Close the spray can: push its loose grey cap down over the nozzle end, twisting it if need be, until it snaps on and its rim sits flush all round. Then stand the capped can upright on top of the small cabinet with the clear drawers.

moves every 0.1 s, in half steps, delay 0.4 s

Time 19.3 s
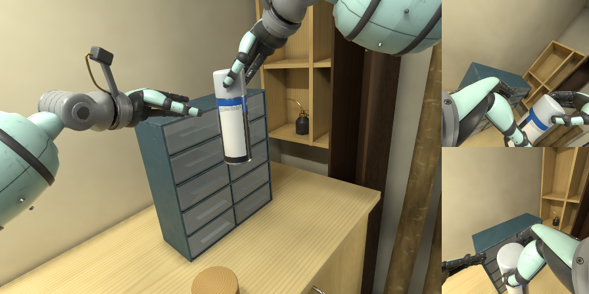C521 R505517389437577509514500599059t519509625i521584626m503583626r487576622e601517330 L482528382589534530532500405096t515512623i521394624m504394625r487393622e408546275

hold
L500498491
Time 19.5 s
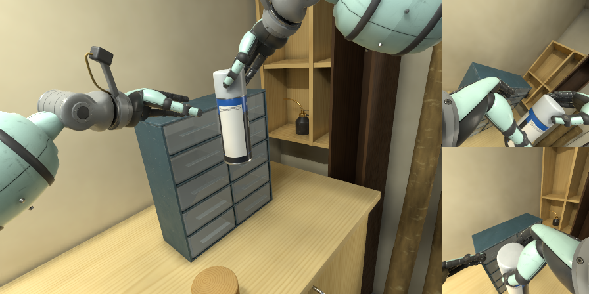C521 R505517389437577509514500599059t519509625i521584626m503583626r487576622e601517330 L482528381589535530532500405096t515512623i521394624m504394625r487393622e408546274

hold
hold
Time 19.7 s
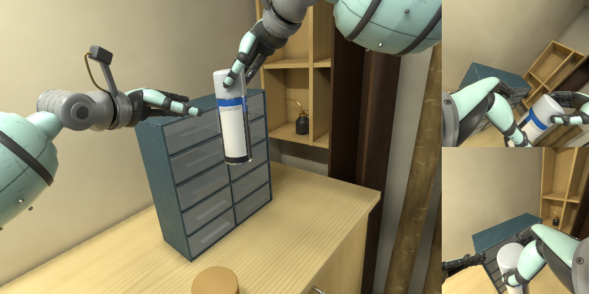C521 R505517389437577509514500599059t519509625i521584626m503583626r487576622e601517330 L482528381589535530532500405096t515512623i521394624m504394625r487393622e408546274

hold
L518508500t500498501i500502501m500503500r500503500
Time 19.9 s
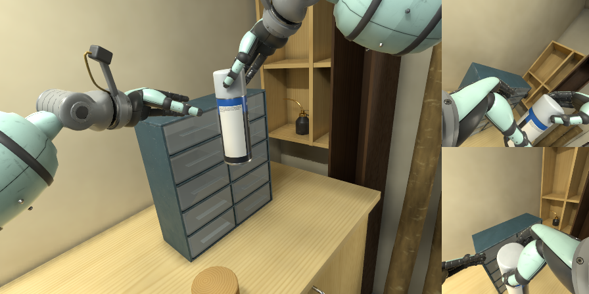C521 R505517389437577509514500599059t519509625i521584626m503583626r487576622e601517330 L482528381589535530532500405096t515512623i521394624m504394625r487393622e408546274

L537518507t500496501i500505501m500505500r500505500
L552526512t500496501m500505500r500505500
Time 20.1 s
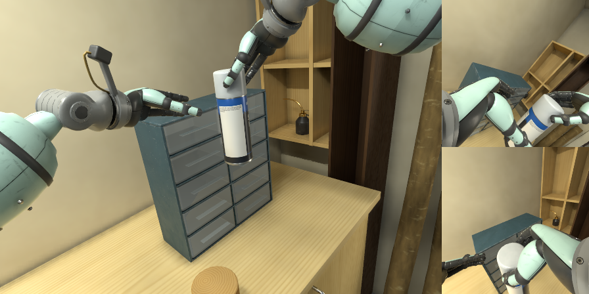C521 R505517389437577509514500599059t519509625i521584626m503583626r487576622e601517330 L482528381589535530532500405096t515512623i521394624m504394625r487393622e408547274

L559528515t500496501i500505500m500505500r500505500e528436540
L559526515t500494500i500505500m500505500r500505500
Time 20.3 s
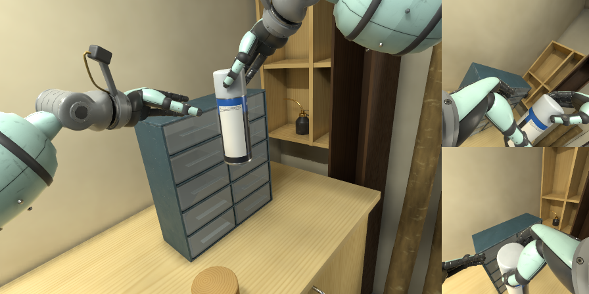C521 R505517389437577509514500599059t519509625i521584626m503583626r487576622e601517330 L483529381589534530532500405096t515512623i521395624m504394625r487394622e408545275

L554522512i500505500m500505500r500505500
L545516508t500496500i500506500m500505500r500505500
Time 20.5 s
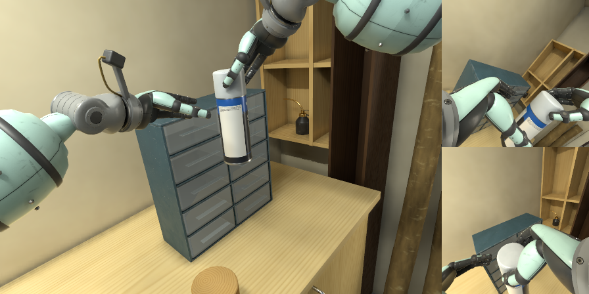C521 R505517389437577509514500599059t519509625i521584626m503583626r487576622e601517330 L489532383589535530532500405095t515509624i521399625m504398625r488398622e410541276

L533512505t500495500i500505500m500505500r500505500
L518506500t500494500i500505500m500505500r500505500
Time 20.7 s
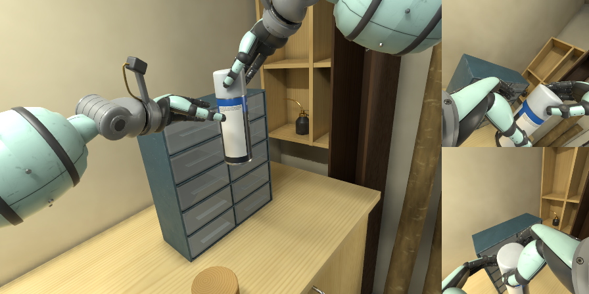C521 R505517389437577509514500599059t519509625i521584626m503583626r487576622e601517330 L495535386589535530531500405090t515506625i521402625m504401625r488401622e412536279

Li500505500m500505500r500505500
L501498494t500495500i500505500m500505500r500505500
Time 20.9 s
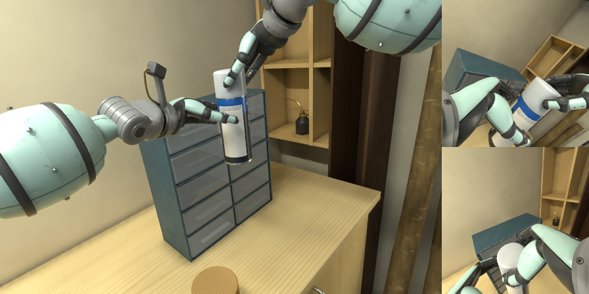C521 R505517389437577509514500599059t519509625i521584626m503583626r487576622e601517330 L501537387589535529531500405083t515502624i521405625m504404625r488404622e415530281

Lt500495500i500505500m500505500r500505500
Lt500495500i500505500m500505500r500505500
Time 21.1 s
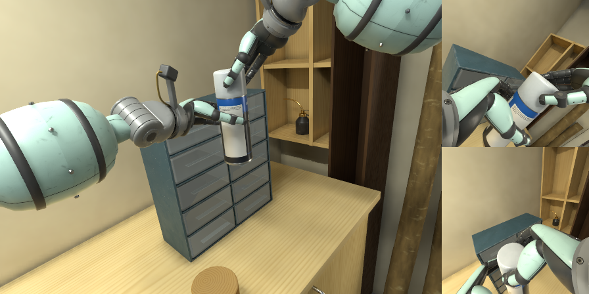C521 R505517389437577509514500599059t519509625i521584626m503583626r487576622e601517329 L503538388589535529531500405076t515499624i521409625m504407625r488407622e416528282

Lt500495500i500501500m500505500r500505500
Rt500524497m501493499r500499499 Lt500495500m500505500r500505500
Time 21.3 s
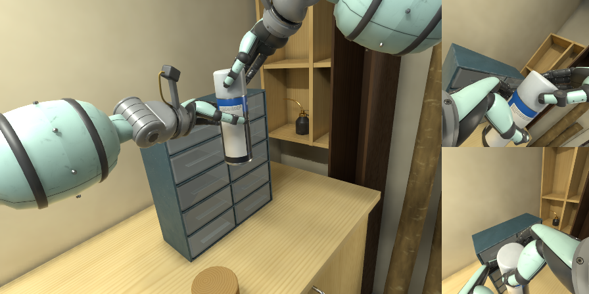C521 R505517389437577509514500599059t519509625i521584626m503583626r487576622e601517329 L503538388589535529531500405070t515496624i521412625m504410625r488410622e416528282

Lt500497500i500503500m500501500r500505500
Lt500488500i500508500m500503500
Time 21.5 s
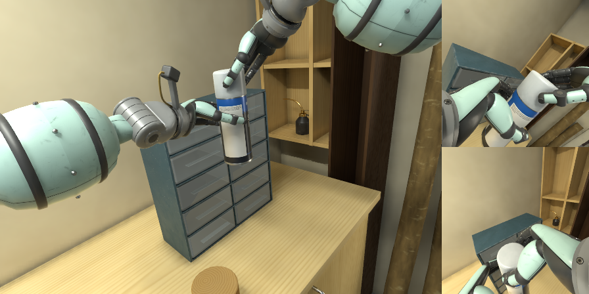C521 R505517389437577509514500599059t519509625i521584626m503583626r487576622e601517329 L503538388589535529531500405065t515493624i521414625m504413625r488413621e416528282

Lt501479498i500513499m500505499
Rr500498500 Lt501476497i500514499m500507499
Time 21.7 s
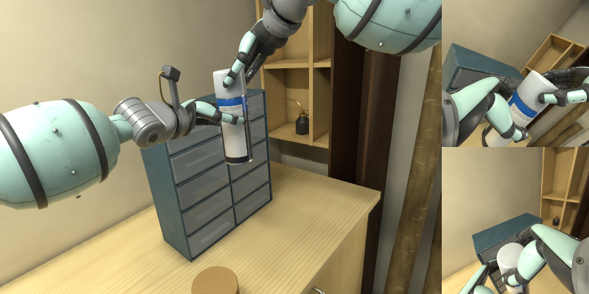C521 R505517389437577509514500599059t519509625i521584626m503583626r487576621e601517330 L503538388589535529531500405063t515492624i521414625m504415625r488416622e416528282

Lt501476497i500515499m500508499r500503500
Lt501476497
hold
R500498496t500518498i500489499m501495499r500499500
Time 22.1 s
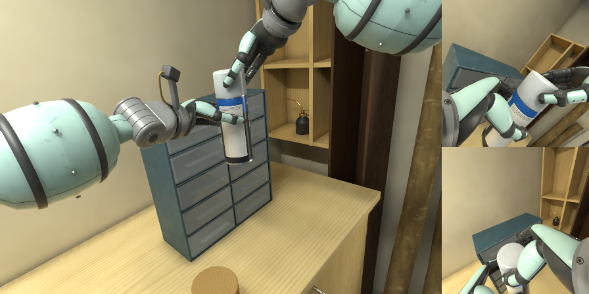C521 R505517389437577509514500599059t519509625i521584626m504583626r487576621e601517329 L503538388589535530531500405060t516490624i521416625m504415625r488417622e416528282

Rt500506500i500496500m500498500
Rt500499500i500501500m500501500r500501500
hold
Ri500501500m500501500r500502500
Rt501500500i500501500m500501500r500502500
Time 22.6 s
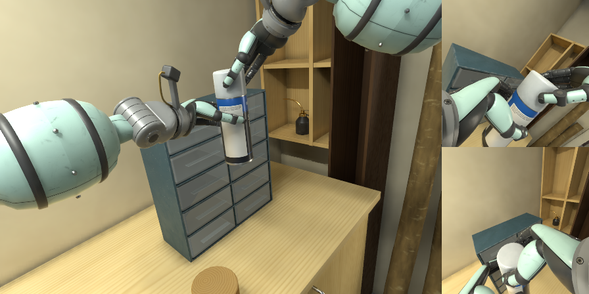C521 R505517389437577509514500599061t518508625i522584626m504583626r487576621e601517330 L503538388589535530531500405060t516490625i521416625m504415625r487417622e416528282

Rt501498500i500503500m500503500r500504500
Rt499494500i500507500m500507500r500509500
Rt498490500i500509500m500509500r500515500
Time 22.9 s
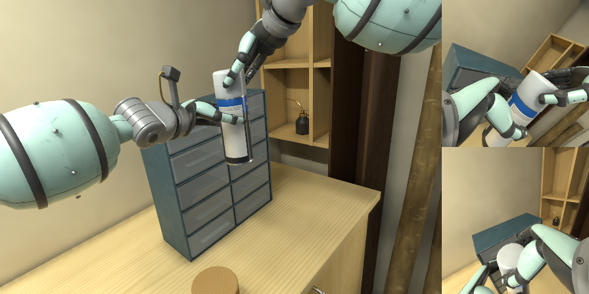C521 R505517389437577509514500599063t518507625i521585626m504584626r487577621e601517329 L503538388589535530531500405060t515490625i521416625m504415625r487417622e416528282

Rt497492500i500508500m500508500r501515500
Rt498496500i500504500
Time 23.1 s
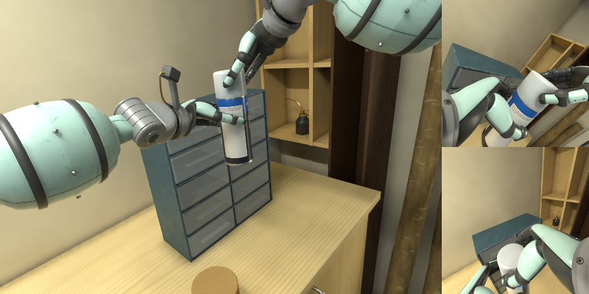C521 R505517389437577509514500599065t519506625i521586626m504585626r487578621e601517329 L503538388589535529531500405060t515490625i521416625m504415625r487417622e416528282

Rt498500500
R503498493t499501500
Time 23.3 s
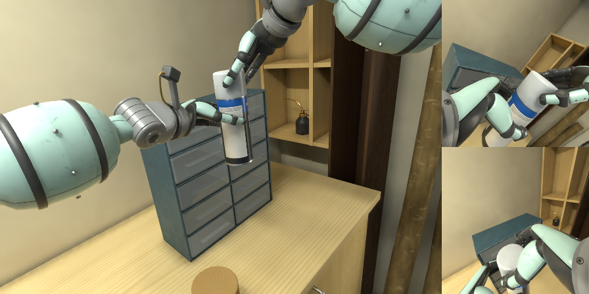C521 R505517389437577509514500599075t518501625i521592626m504590626r487586621e601517329 L503538388589535529531500405060t514490625i521416625m504415625r487417622e416528282

R525488490
R550476488 L497494496500498500500
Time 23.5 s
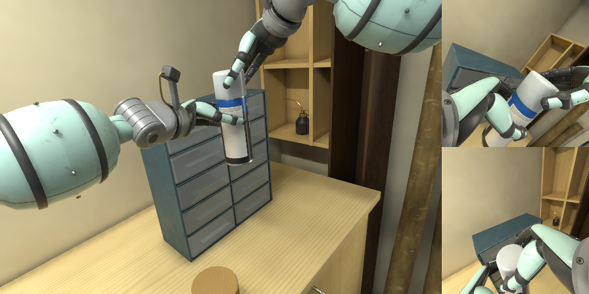C521 R505517389437577509514500599084t516497625i522596626m503594626r487595621e601517329 L503538388589535529531500405060t514490625i521416625m504415625r487417622e416528282

R569466486 L491474505500494500500
R578462484 L481452516500492500500
